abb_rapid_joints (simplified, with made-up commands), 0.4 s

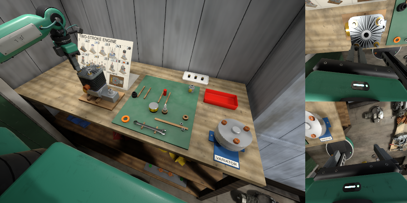R joints 150 83 -128 124 -72 104 -139, 397 -423 254, 0 0 -100, 0 -100 0, 110. L joints 125 83 -111 97 -85 102 -1, 487 579 223, 0 0 -100, -26 -97 0, 12. Torso joints 576. Base. Head 22 46. Camera 126 30 547, 64 26 -73, 37 -93 0
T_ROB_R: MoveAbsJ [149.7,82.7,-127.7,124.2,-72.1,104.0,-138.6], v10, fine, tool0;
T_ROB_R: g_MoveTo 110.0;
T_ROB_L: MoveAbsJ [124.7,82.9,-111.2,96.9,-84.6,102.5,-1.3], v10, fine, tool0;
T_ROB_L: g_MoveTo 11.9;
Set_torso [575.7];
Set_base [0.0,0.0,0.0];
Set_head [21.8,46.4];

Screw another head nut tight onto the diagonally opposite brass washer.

T_ROB_R: MoveAbsJ [149.7,82.6,-127.7,124.1,-72.1,104.0,-138.6], v10, fine, tool0;
T_ROB_L: MoveAbsJ [121.0,82.8,-107.7,96.1,-84.8,102.6,-52.4], v40, fine, tool0;
T_ROB_L: g_MoveTo 0.0;
Set_head [21.7,46.4];
